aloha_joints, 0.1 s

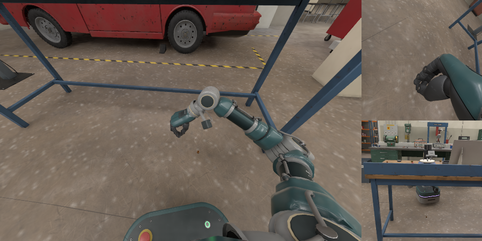R joints 49 45 -45 114 85 -78 -27, 454 -63 361, 0 0 -100, 15 99 0, 0, tips 14 42 123, 24 50 125, 5 51 125, -10 42 60, -22 40 55. Torso joints 100. Base. Head -9 48. Camera 130 -15 820, 66 -11 -74, -16 -99 0
[0.847, 0.790, -0.785, 1.988, 1.482, -1.370, -0.466, 0.00, 0.014, 0.042, 0.123, 0.024, 0.050, 0.125, 0.005, 0.051, 0.125, -0.010, 0.042, 0.060, -0.022, 0.040, 0.055, 0.100, 0.000, 0.000, 0.000, -0.165, 0.837]

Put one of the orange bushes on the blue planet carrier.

[0.859, 0.793, -0.785, 1.992, 1.492, -1.375, -0.457, 0.00, 0.014, 0.044, 0.122, 0.024, 0.049, 0.125, 0.005, 0.049, 0.124, -0.010, 0.042, 0.060, -0.021, 0.041, 0.055, 0.073, 0.000, 0.000, 0.000, -0.165, 0.837]
